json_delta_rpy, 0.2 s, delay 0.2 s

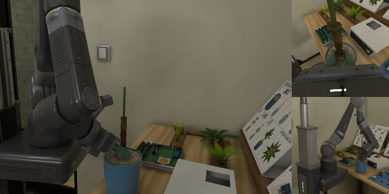R 341 -136 129, 53 56 -64, 73 -69 0, 30. Base. Camera 437 -665 407, -6 98 -21, 100 8 5

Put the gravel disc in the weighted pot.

{"arm": {"position": {"x": -0.5, "y": -0.2, "z": -0.8}, "grip": 0.40}}
